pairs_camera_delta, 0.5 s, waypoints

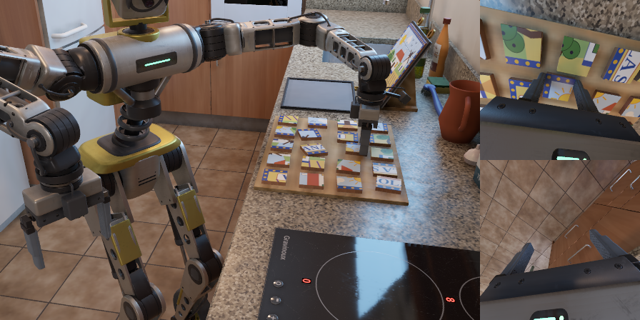R -281 143 817, -1 88 47, 72 -32 62, 110. L 325 -39 1268, -1 89 47, -23 45 -86, 55. Base. Camera 584, 1 -88 -47

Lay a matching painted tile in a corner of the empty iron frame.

L: position x=+1 y=-16 z=-6 grip=-6
